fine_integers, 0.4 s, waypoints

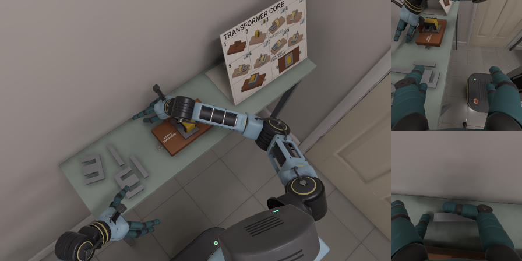R 651 -167 28, 64 7 -77, 10 -100 0, 63, tips 19 -92 115, 19 -13 111, -19 61 131, -19 -61 131. L 352 112 139, 7 -76 -64, -100 -9 0, 112, tips 19 66 131, 19 -66 131, -19 -66 131, -19 66 131. Base. Camera 141 153 1075, 29 -32 -90, -64 -77 7
65101,-16731,2827,-29153,-1435,-10604,6280,1858,-9214,11524,1857,-1314,11083,-1857,6137,13133,-1857,-6133,13135,35250,11153,13901,17883,-16335,8356,11170,1856,6647,13079,1857,-6605,13101,-1857,-6644,13089,-1857,6601,13119,0,0,0

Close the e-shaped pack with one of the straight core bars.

65099,-16709,2621,-29150,-1436,-10611,6300,1858,-9224,11522,1857,-1304,11080,-1857,5437,13233,-1857,-5533,13235,35273,11165,13890,17881,-16331,8355,11170,1856,6630,13086,1857,-6593,13055,-1857,-6640,13104,-1857,6651,13145,-4,15,-2
